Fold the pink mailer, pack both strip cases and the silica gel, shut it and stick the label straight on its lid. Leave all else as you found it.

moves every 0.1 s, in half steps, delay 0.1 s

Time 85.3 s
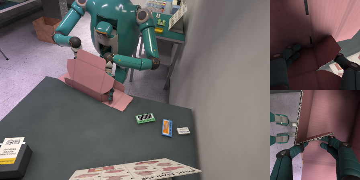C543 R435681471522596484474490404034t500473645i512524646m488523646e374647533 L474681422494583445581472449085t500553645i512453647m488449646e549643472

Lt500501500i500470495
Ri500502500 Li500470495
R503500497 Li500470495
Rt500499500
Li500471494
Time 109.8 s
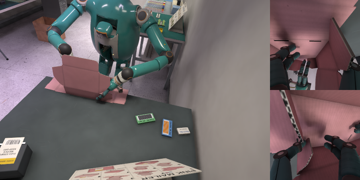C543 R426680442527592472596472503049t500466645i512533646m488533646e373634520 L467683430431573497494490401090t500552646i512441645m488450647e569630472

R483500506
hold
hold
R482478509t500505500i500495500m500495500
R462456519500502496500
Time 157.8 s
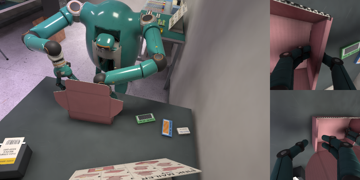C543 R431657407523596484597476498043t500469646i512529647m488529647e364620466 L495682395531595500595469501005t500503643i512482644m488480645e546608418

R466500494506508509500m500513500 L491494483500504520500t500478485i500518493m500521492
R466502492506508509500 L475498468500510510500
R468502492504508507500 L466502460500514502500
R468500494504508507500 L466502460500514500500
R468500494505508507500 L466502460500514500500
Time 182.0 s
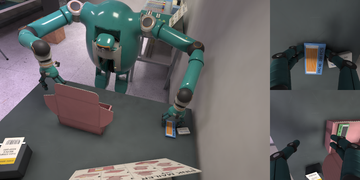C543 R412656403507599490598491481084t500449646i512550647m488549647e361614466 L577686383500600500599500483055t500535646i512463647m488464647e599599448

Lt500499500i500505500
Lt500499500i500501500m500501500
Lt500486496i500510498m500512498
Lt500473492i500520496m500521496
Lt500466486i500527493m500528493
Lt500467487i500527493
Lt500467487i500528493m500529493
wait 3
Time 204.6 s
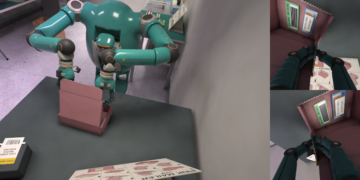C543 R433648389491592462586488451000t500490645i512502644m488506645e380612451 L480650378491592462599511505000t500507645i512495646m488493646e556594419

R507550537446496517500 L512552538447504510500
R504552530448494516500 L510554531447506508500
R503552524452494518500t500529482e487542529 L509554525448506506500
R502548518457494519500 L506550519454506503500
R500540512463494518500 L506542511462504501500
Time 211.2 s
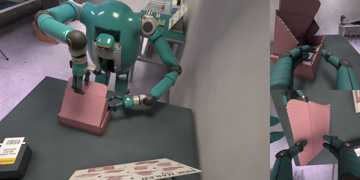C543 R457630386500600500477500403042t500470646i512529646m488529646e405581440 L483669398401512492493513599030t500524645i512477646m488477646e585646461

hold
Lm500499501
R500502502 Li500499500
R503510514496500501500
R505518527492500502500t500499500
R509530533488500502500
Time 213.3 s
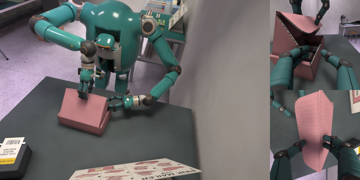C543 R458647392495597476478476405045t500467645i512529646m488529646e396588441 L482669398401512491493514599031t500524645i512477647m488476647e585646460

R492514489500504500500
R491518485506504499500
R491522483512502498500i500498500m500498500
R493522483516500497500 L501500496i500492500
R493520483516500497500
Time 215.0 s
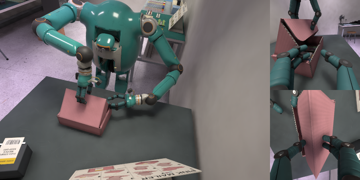C543 R457651388496599484476483404044t500467646i512527646m488527646e398591441 L487667400401512493495514599032t500524645i512471647m488479646e588644462

R501532516471500508500 L591478507e538480539
R500526512479500506500 L562484506e525484526
Li500502500e508494509
L500502498
hold
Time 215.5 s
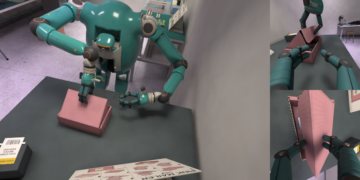C543 R458655391492594468478467408043t500467646i512528646m488528646e395591442 L503663401401512493495514599030t500524645i512476646m488478647e595640469

hold
R495506497500502500500t500505499
Rm500499500 L500502498
Rt500504499i500499500
L500502498
hold
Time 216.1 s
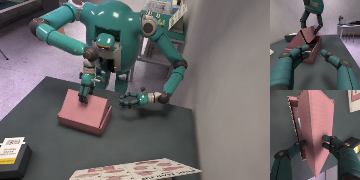C543 R458655391492594468477467409043t500467645i512527646m488528646e395591442 L503663400401512493495514599030t500524645i512477647m488478647e595641469

Rt500506499
Rm500498500
R498512500494500503500
R502522508483502505500
R504532511475502507500
R504534511471500508500e506512497
R504530509473500507500
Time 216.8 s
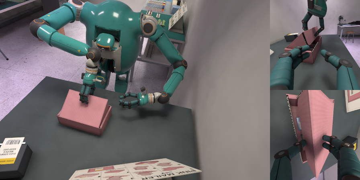C543 R459658392489590458478456413043t500468645i512527646m488528646e395593442 L503663400401512493495514599030t500524645i512477647m488478647e595641469

R504526507475500507500t500505499
R503520505481500506500
R503518504484500503500t500504499m500498500
R500512500490500502500
R502508498t500503500
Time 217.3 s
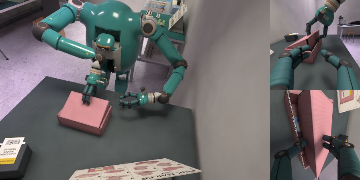C543 R459663395485579440480438424042t500469645i512528646m488528646e397596441 L503663400401512493495514599030t500524645i512477647m488478647e595641469

hold
hold
hold
R500500500518500497500t500502500m500499500
R501496506535500491500i500499501
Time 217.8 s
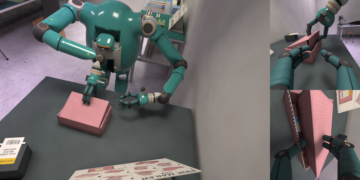C543 R459664395484578439481437425042t500469645i512528646m488528647e397597441 L503663400401512493495514599030t500524645i512477647m488478647e595641469

R502494508547500489500i500499500
R502500510552500486500t500505499i500496500m500496499e494492501
R502506510548500486500i500494499m500494499
R502512510539498490500t500499500i500499500m500499500
R504522509523498493500t500498500m500501500
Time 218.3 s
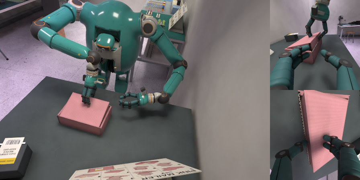C543 R460663398493596473476472407041t500471645i512529647m488529647e395595442 L503663400401512493495514599030t500524645i512477647m488478647e595641469

R501522506i500501500
hold
hold
R500506500
R500510500 L502500500
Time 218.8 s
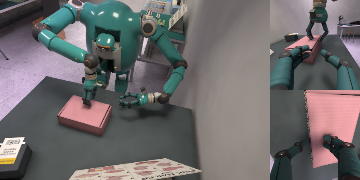C543 R460667399496598483476483404044t500469645i512530647m488530647e396598442 L503663400401512493495514599030t500524645i512477647m488478647e595641469

R500516502i500499500
R500518502
R500514500
R500510500i500498500
hold
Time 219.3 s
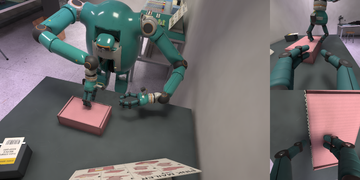C543 R460669399496598483476482404044t500469645i512530646m488530646e396599442 L503663400401512493495514599030t500524645i512477647m488478647e595641469

hold
R501494504502500502500t500504500i500495500m500495500 L487496488498502492500t500492500i500508500m500509500
R500478508 L477492478495504485500t500489500i500512500m500512500
R496450509 L470488473492506481500t500494500i500505500m500504500
R487438505498500500500t500507499i500495499m500495499 L471492475494506481500t500492497i500507497m500507497
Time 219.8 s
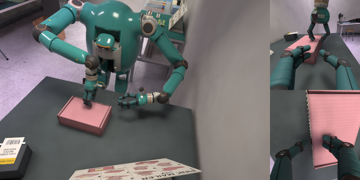C543 R460667400496598483476483404038t500472645i512527647m488527646e396598442 L501663398402517494497516599018t500518645i512483647m488484647e595639465

R455452480484496501500t500501500i500499500m500499500 L471490475494506481500t500497500i500504500m500503500
R423476452468490502500t500506499i500495499m500495499 L473492475494506481500t500493497i500507498m500507498
R404488435460486502500t500498501i500501501m500501501e417484535 L473492475494506481500t500484493i500513495m500514495
R403488433458486502500m500502501 L471492475495506483500t500501502i500500501m500500501
R406488435460486504500 L471490475493506483500t500499501i500502500m500502500
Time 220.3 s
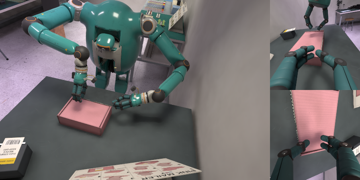C543 R446657392496593464482464409028t500477645i512523646m488522646e382592447 L493661392406534499506521598000t500507642i512493644m488493644e591631453

R406490435460486504500i500501500 L471492477492506481500t500507504i500495503m500494503
R403492433460488504500 L471492475494504481500
R403498433462488503500 L471492475494504481500
R403502433464488503500e450518545 L471492475494506481500
R403504433464488501500e459522541 L473492475494506481500i500499500m500499500
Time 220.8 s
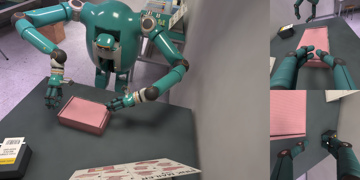C543 R421654373500574433494433426034t500474646i512525647m488525647e364594459 L485659385413549501515525596004t500511645i512490646m488490647e584624441

R403506433464488503500 L471492477493506483500t500501500
R403506433466490503500 L471490477493506483500
R405506431465490501500 L471492477494506481500
R412504436467490500500 L473492477495506483500
R444506462480494502500 L483496485496504489500
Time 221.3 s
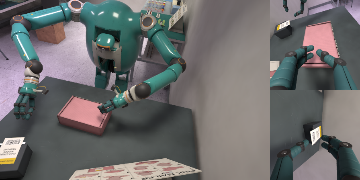C543 R395654355507549413502413451034t500474646i512525647m488525647e356603468 L478657379422563502525528593006t500512645i512489646m488489647e575618431

R481502487492498502500
hold
R502500500
L500500500
hold
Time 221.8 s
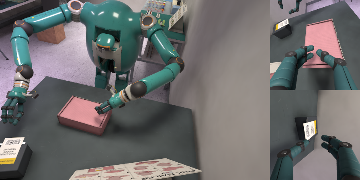C543 R388655350509541409505409459034t500474646i512525647m488525647e356608469 L476657377426567503528528592006t500512645i512489646m488489647e571616429

R500500498
hold
hold
hold
R510532498485496497500t500503499i500498499m500498499
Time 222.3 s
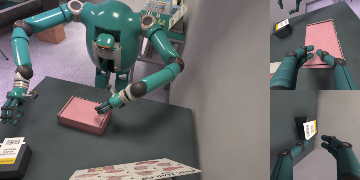C543 R388655349509541409504409459034t500474646i512525647m488525647e356608469 L476656377426567503528528592006t500512645i512489646m488489647e571616429

R518562497471492496500t500512497i500491498m500491498
R509578496475496497500t500504499i500497499m500497499
R500556490t500512496i500490497m500490497
R500536482t500498501i500501501m500501501
R503522475t500496502
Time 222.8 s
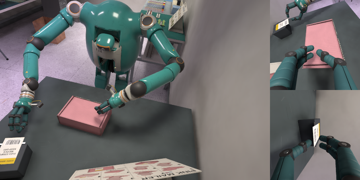C543 R390667348513526404503404474019t500482643i512519645m488519645e364632473 L476656377426567502528528592006t500512645i512489646m488489647e572616429

R504510471t500493503
R504506469
R503502475
R503500483
R502500491
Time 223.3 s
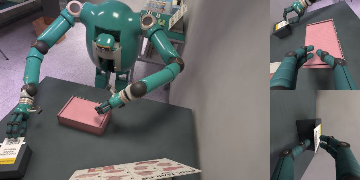C543 R391670340512526404503403474025t500478646i512520646m488520646e372634467 L476657377426567503528528592006t500512645i512489646m488489647e571616429

hold
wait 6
Rt500505500i500496500m500495500
R500498502
Rt500505500i500496500m500495500
Rt500505500i500496500m500495500
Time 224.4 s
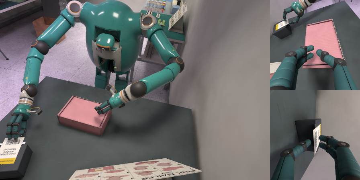C543 R391669339512526404503403474019t500481646i512518646m488517647e372634466 L476657377426567503528528592006t500512645i512489646m488489647e571616429

Rt500505500i500496500m500495500
Rt500505500i500496500m500495500
Rt500505500i500496500m500495500
Rt500505500i500496500m500495500
Rt500505500i500496500m500495500
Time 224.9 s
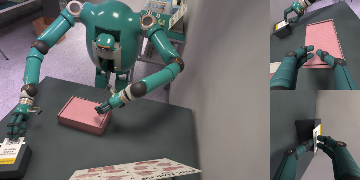C543 R391669339512526404503403474006t500489646i512513646m488511647e372633467 L476657377426567503528528592006t500512645i512489646m488489647e571616429

Rt500505500i500495500m500495500
Rt500501500i500495500m500499500
Ri500495500
R500502498t500504498i500499499m500496498
Rt500509496i500498498m500494497
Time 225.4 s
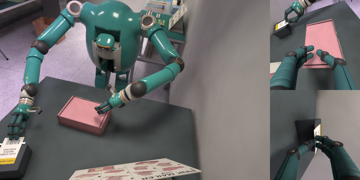C543 R391669340512526404503403474000t500492646i512507647m488508647e372633467 L476657377426567503528528592006t500512645i512489646m488489647e571616429

Rt500512495i500496497m500492497
Rt500510495
Rt500509496i500494498
hold
Rm500491497
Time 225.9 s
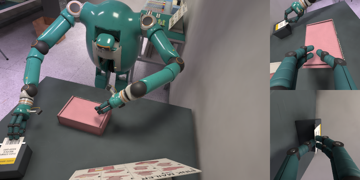C543 R391670339512526404503403474000t500494645i512508646m488507647e373634466 L476657377426567503528528592006t500512645i512489646m488489647e571616429

hold
hold
hold
R500492500
R500484498
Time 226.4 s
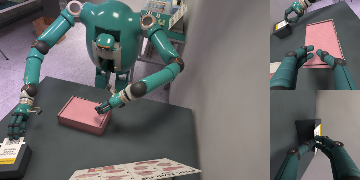C543 R391670339512526404503403474000t500494646i512507646m488507647e373634467 L476657377426567503528528592006t500512645i512489646m488489647e571616429

R499472496
R499464494
R500454488
R501448485
R501440485
